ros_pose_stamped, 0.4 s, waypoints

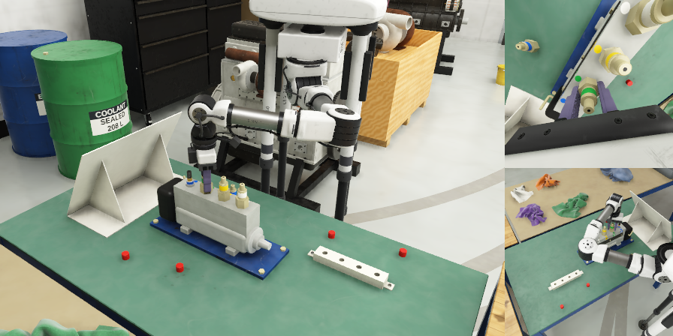R 662 -183 181, 0 0 -100, 86 51 0, 32. Base. Camera 1612 250 809, -83 -26 -48, -30 95 1
pose: {position: {x: 0.6616, y: -0.1830, z: 0.1807}, orientation: {x: -0.495, y: -0.869, z: -0.001, w: 0.001}}
gripper: {position: 0.0318}
base: {forward: 0.0000, left: 0.0000, turn_left: 0.000}

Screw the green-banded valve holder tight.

pose: {position: {x: 0.6618, y: -0.1829, z: 0.1807}, orientation: {x: -0.495, y: -0.869, z: 0.000, w: 0.002}}
gripper: {position: 0.0438}
base: {forward: -0.0001, left: 0.0000, turn_left: 0.000}
